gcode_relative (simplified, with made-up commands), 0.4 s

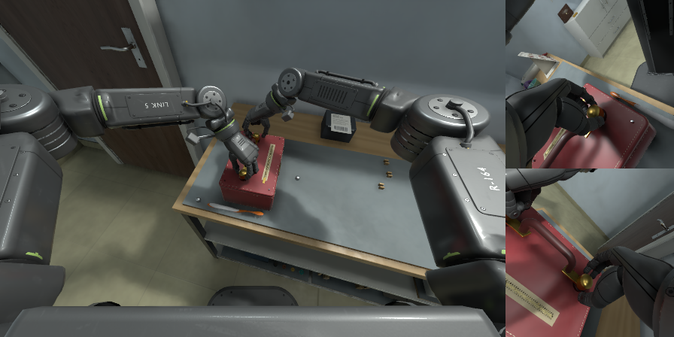R 591 -14 898, 0 -1 -100, 19 98 -1, 31, tips 9 17 104, 21 62 105, 5 61 105, -8 34 51, -18 33 46. L 437 25 896, 0 0 -100, 55 84 0, 15, tips 18 -25 104, 21 -55 106, 4 -49 104, -9 -36 47, -18 -35 43. Base. Head 0 52. Camera 131 -1 1307, 61 0 -79, 0 -100 0

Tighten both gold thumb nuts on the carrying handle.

T1 G91 G1 X0.1 Y-0.3 Z-1.0 A0.2 B0.2 C2.4 S27.9
T1 M100 (thumb) 1.1 -0.1 -0.4
T1 M100 (ring) -0.4 -0.6 3.3
T1 M100 (little) -0.1 -0.2 1.9
T2 G91 G1 X0.0 Y0.0 Z0.0 A0.0 B0.0 C0.0 S0.1
T2 M100 (thumb) -0.4 -3.9 -1.6
T2 M100 (index) -0.3 0.5 -0.1
T2 M100 (middle) 0.3 0.4 -0.1
